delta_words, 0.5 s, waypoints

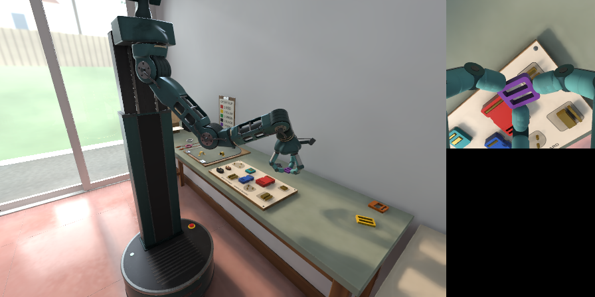R 266 382 725, 16 99 -1, -57 8 -82, 32, tips 0 -25 137, 19 11 135, -22 13 137. Base. Camera 463, 0 36 93, 100 0 0

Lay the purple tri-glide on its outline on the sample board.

R left 16 down 27 near 17 tipaway 1 ccw 10 tipleft 8 close 15t500503499i500499500m503497498 B500500500
